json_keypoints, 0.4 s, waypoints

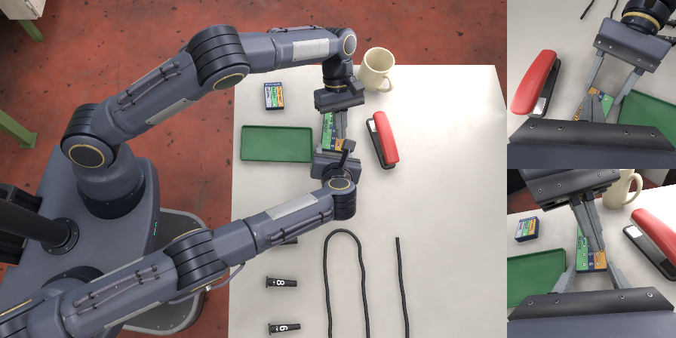R 596 325 18, 0 77 -63, 100 0 0, 60. L 607 363 46, 26 -58 -77, -91 -41 0, 0. Camera 457 -78 885, -6 35 -94, 99 16 0
{"right": {"points": [595.8, 232.0, 94.1, 555.6, 324.8, 18.1, 635.5, 325.1, 18.2]}, "left": {"points": [576.2, 432.5, 138.9, 598.0, 359.1, 45.9, 616.6, 367.5, 45.9]}}

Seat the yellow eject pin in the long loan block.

{"right": {"points": [595.7, 231.9, 93.7, 560.6, 324.9, 18.0, 630.5, 325.1, 18.0]}, "left": {"points": [567.2, 432.5, 151.0, 588.9, 359.1, 58.0, 607.5, 367.5, 58.0]}}
